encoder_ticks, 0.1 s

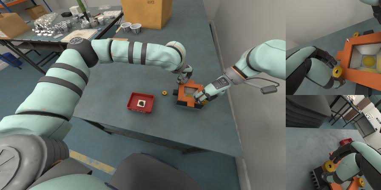R joints 94 60 -74 97 151 -84 -48, 489 -100 90, 0 1 -100, -53 85 1, 34, tips 13 16 104, 18 63 105, 3 63 105. L joints 102 47 -80 102 82 -66 70, 575 2 89, 0 0 -100, -82 57 0, 34, tips 13 -16 104, 18 -63 105, 4 -63 105. Torso joints 132. Base. Camera 216 32 464, 49 29 -82, 36 -92 -11
3118,2727,1204,3148,3763,1098,1497,34,13,16,104,18,63,105,3,63,105,3203,2587,1138,3208,2976,1295,2846,34,13,-16,104,18,-63,105,4,-63,105,132,0,0,2048

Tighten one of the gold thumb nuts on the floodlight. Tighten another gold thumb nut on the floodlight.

3120,2696,1203,3113,3794,1026,1452,13,13,26,104,18,52,105,3,52,105,3216,2572,1122,3217,2950,1235,2989,13,13,-27,104,18,-52,105,4,-52,105,132,0,0,2048
